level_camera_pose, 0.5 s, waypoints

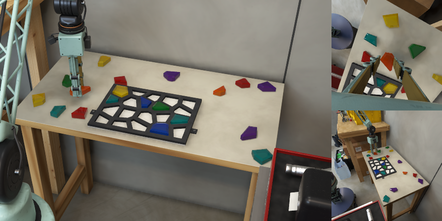R -306 1015 1494, 0 100 0, -4 0 100, 52. Camera 1935, 1 60 80, 100 -2 0
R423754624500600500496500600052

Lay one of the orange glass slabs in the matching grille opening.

R450749612500600500556500583038
